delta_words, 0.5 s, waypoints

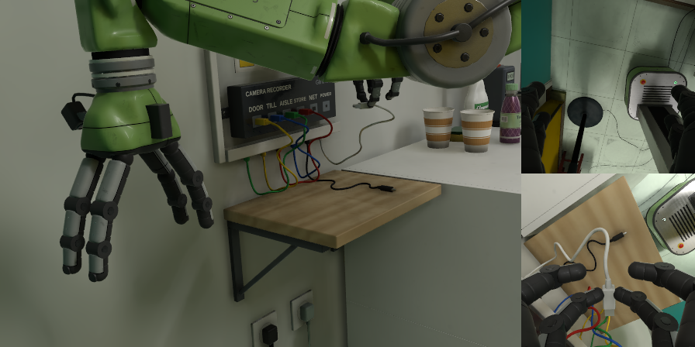R 241 150 1211, 0 100 1, 29 1 -96, 38, tips 18 -27 131, 18 27 131, -18 13 145, -18 -13 144. L -131 186 527, 0 100 0, 56 0 83, 126, tips 18 74 147, 18 -74 147, -18 -74 147, -18 74 147. Base. Camera 353, -2 24 97, 100 7 0

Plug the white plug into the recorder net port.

R left 59 up 6 away 33 cw 52 close 1t500500499i500500500m500482492r500518492 L right 0 tipaway 0
